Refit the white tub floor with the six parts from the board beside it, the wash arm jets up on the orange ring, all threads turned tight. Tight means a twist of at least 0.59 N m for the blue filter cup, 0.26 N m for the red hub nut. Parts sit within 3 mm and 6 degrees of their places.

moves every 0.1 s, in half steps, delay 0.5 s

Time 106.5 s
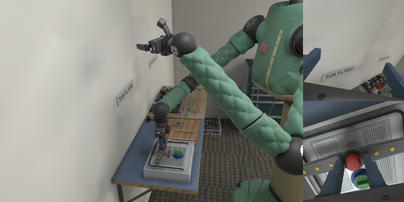C524 R503692533500600500518500598035e556646648 L496545509446507584583487555110e607619409

R502496504498398499500
R502496501498396499500
R502496501498396499500e479470491
R502496501498396499500
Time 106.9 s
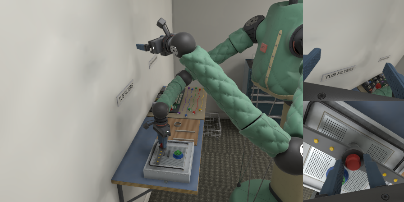C524 R502692533500600501434500575035e546633652 L495545509446507584583487555110e607619409

R502496501500394500500
R501496503500396500500
R502498504498398499500
R502496504498394499500
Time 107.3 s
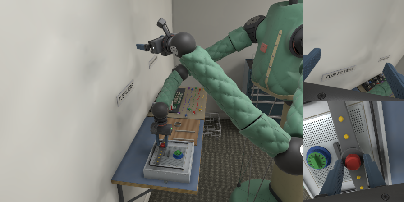C524 R502692533500600500401500517035e542626653 L495545509446507584583487555110e607619409

R502496501498396499500
R502496501498396499500
R502496501499394502500
R503498502500394500500
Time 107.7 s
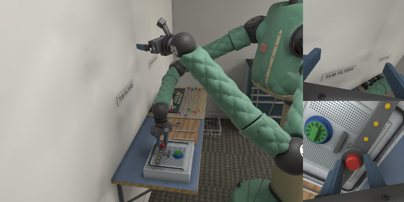C524 R502692533500600501425501434035e537616653 L495545509446507584583487555110e607619409

R502496501500394500500
R501496503498398499500
R501496503498408499500
R502498504500422500500
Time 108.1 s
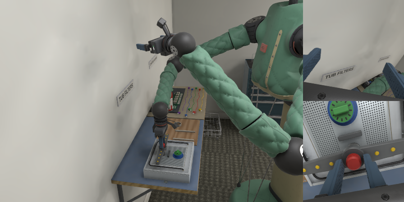C524 R502692533500600500494500400035e533609653 L495545509446507584583487555110e607619409

R502496501500450500500
hold
R502496501500496500500
R503498502500500500465
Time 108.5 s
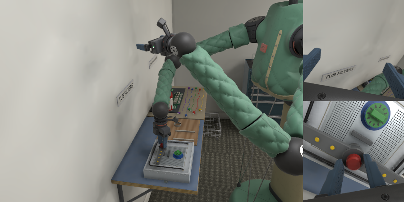C524 R502692533500600500565500424035e531602652 L495545509446507584583487555110e607619409

hold
R501496503
hold
hold
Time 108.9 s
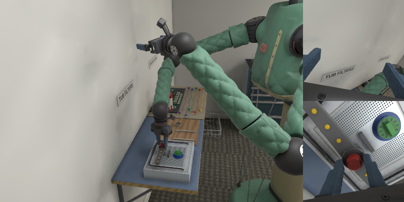C524 R502692533501600500580500440035e530600651 L495545509446507584583487555110e607619409

hold
R501496503499530502500
R501496503500562500500
R502496501500586500500e512536493
R502496501499598502500
R502496501500606500500
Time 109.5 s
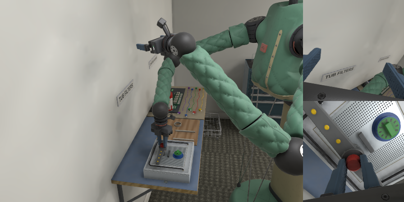C524 R503692533501600500580500440024e530600651 L495545509446507584583487555110e607619409

R502496501502606501500
R502496501502608501500
R500496500502606501500
R500496500502608501500
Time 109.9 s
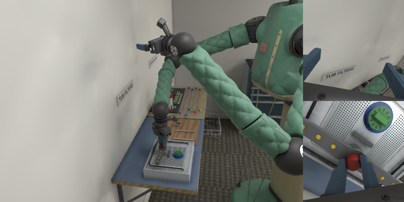C524 R503692533501600500550500414024e531604652 L495545509446507584583487555110e607619409

R500496500500608500500
R500496500501608498500
R500496500501608498500e520544484
R500496500500608500500
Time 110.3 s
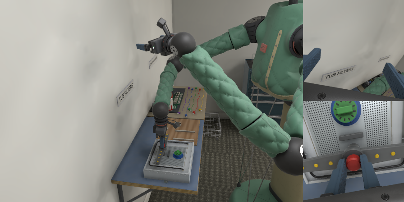C524 R503692533500600500464500407024e535613653 L495545509446507584583487555110e607619409

R500496500500608500500
R500496500500610500500
R500496500500608500500
R499496502500608500500
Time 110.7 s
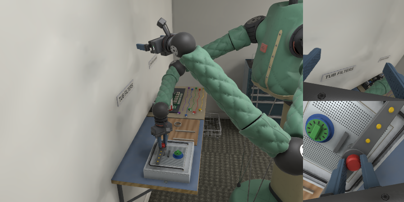C524 R503692533500600500407500462024e539621653 L495545509446507584583487555110e607619409

R499496502500608500500
R499496502500606500500e529548478
R499496502498608499500
R499496502497608501500
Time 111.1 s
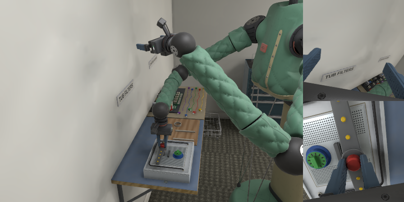C524 R502692533500600500409500542024e544629652 L495545509446507584583487555110e607619409

R499496502499606502500
R499496502499606502500
R499496502499606502500
R499496502500608500500e539550463
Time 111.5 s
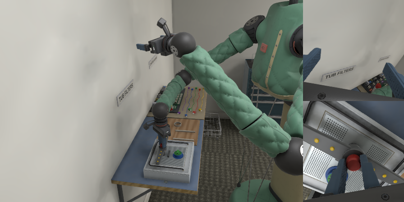C524 R502692533500600501468499595024e550639650 L496545509446507584583487555110e607619409

R499496502501608503500
R499496502501608503500
R501498503500604500500
R501498503499594502500e516518475
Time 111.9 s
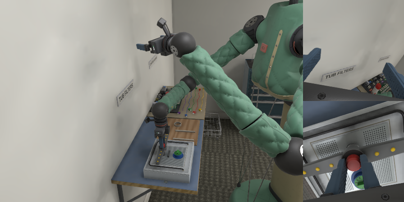C524 R502692533501600500547499588024e557649646 L496545509446507584583487555110e607619409

R501498503499574502500
R501498503500540500500
hold
hold
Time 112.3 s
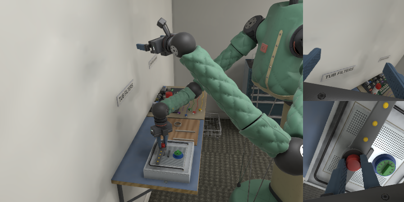C524 R502692533501600501593499537024e565657641 L496545509446507584583487555110e607619409

R499498502502500501511
hold
hold
R502496501
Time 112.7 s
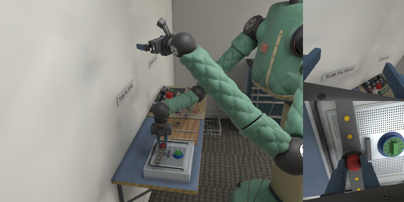C524 R503692533501600500599499483024e569661638 L495545509446507584583487555110e607619409

R504496501499494502500
R504496501499470502500
R502496501498444499500
R501496503498420499500
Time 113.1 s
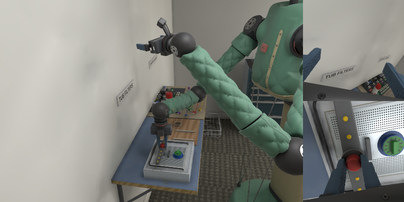C524 R502692533501600501598499482035e569661638 L495545509446507584583487555110e607619409

R501498503500404500500
R501496503500396500500
R501496503498396499500
R503496502498396499500
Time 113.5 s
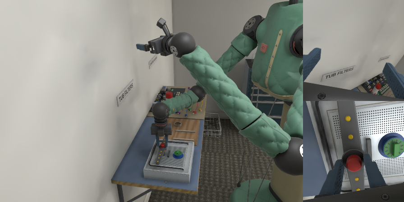C524 R502692533500600500600500498035e566658640 L496545509446507584583487555110e607619409

R503496502498396499500
R502496501498398499500
R502496501498398499500
R502496501500398500500
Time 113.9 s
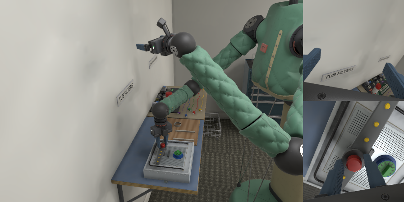C524 R502692533500600501577499564035e557648647 L495545509446507584583487555110e607619409

R501496503499398502500
R501496503498398499500
R503496502498398499500
R502496501498398499500
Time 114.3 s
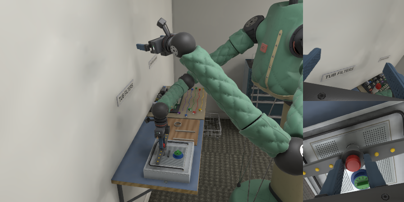C524 R502692533500600500509499600035e549638651 L495545509446507584583487555110e607619409

R502496501498398499500
R502496501500398500500
R502496501500398500500
R502496504498396499500
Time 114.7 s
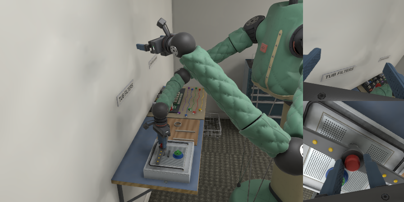C524 R502692533500600500436500577035e543628653 L495545509446507584583487555110e607619409

R502498504498396499500e486476493
R501498503498396499500
R502496501500396500500
R502494501500398500500
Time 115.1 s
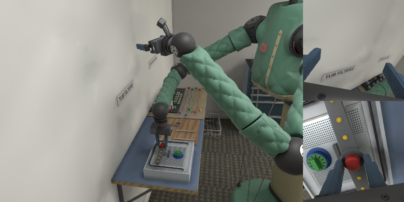C524 R502692533500600501401500510035e539620653 L495545509446507584583487555110e607619409

R502496501498396499500
R502498504498396499500
R501496503500396500500
R503496502500398500500
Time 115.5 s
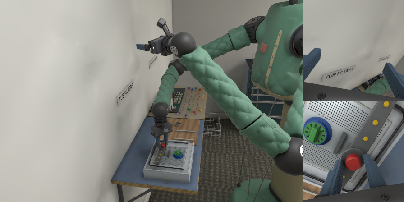C524 R502692533500600500422501437035e535613653 L495545509446507584583487555110e607619409

R502496501498396499500
R501498503498396499500
R502496501500398500500
R503498502500412500500
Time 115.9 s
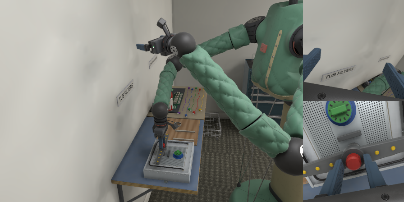C524 R502692533500600500480500402035e533607653 L495545509446507584583487555110e607619409

R502496501500432500500
R501498503500460500500
R502496501
R503496502500498500500
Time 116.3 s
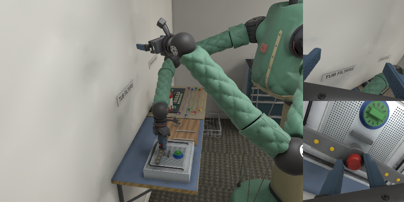C524 R502692533501600500555500416035e530601652 L495545509446507584583487555110e607619409

R503496502500500500465
hold
hold
hold
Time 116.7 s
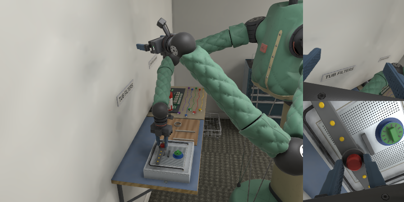C524 R502692533500600501589500454035e529597650 L495545509446507584583487555110e607619409

hold
hold
R501498503499528502500
R501498503499558502500
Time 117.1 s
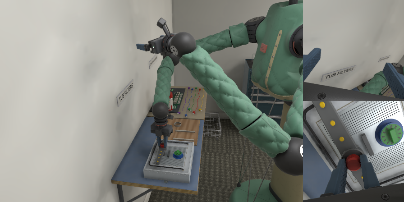C524 R503692533501600501589500455024e529597650 L496545509446507584583487555110e607619409

R501498503500582500500
R501498503500596500500
R499498502500604500500
R499498502502602501500
R499498502502604501500
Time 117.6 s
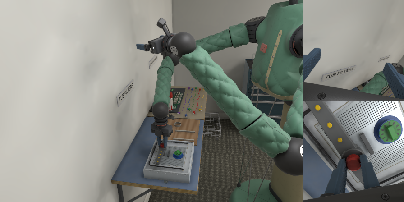C524 R503692533500600500577500437024e529599651 L495545509446507584583487555110e607619409

R499498502500604500500
R499498502502606501500
R499498502502602501500e517542489
R499498502502604501500
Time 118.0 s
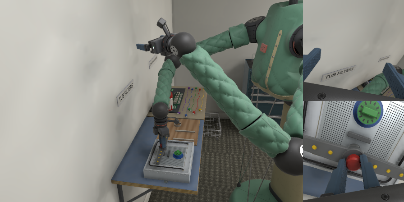C524 R503692533501600500514500401024e531604652 L496545509446507584583487555110e607619409

R499498502502602501500
R499498502502604501500
R499498502500606500500
R497498501500604500500
